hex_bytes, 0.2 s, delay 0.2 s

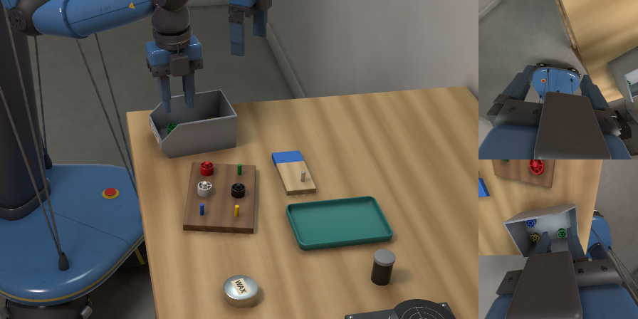R -88 803 1281, 6 100 -3, -94 4 -33, 34. L 48 790 1517, 4 100 -4, -45 -2 -89, 94. Camera 902, 2 59 81, 100 -4 0

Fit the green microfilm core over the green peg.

7F37FA7FE800800800A35800800800800800800000
